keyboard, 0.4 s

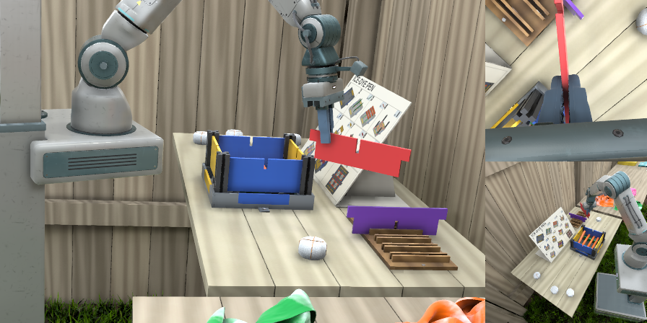R 211 344 1434, 18 98 -9, -50 1 -86, 5. Base. Camera 544, 2 28 96, 100 -8 0

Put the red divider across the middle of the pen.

> a57 r9 w98 e20 x5
